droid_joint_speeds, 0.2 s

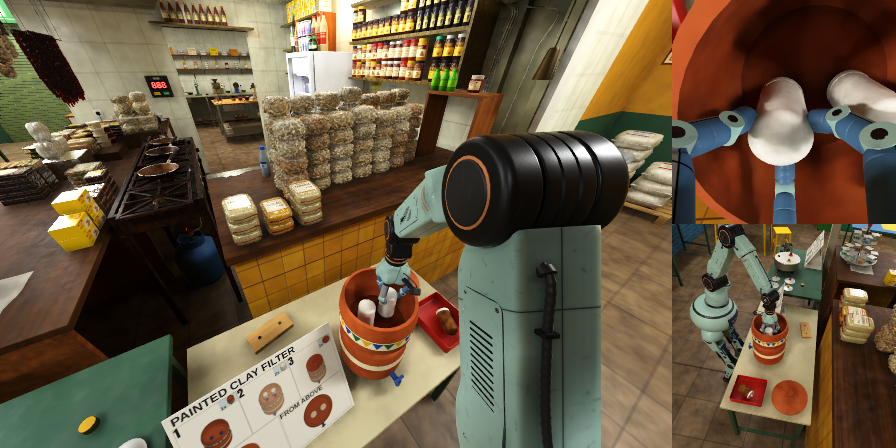R joints 19 18 115 3 41 -84, 402 -144 307, 0 0 -100, 46 89 0, 44, tips 0 -33 146, 24 14 146, -25 15 146. Torso joints 300. Base. Camera 52 176 889, 76 -31 -58, -38 -92 0

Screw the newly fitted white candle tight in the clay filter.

[0.01, 0.00, 0.00, 0.01, 0.00, 2.06, 0.80, 0.000, 0.000, 0.000, 0.000, 0.000, 0.000, 0.000, 0.000, 0.000, 0.000, 0.000, 0.000, 0.00]
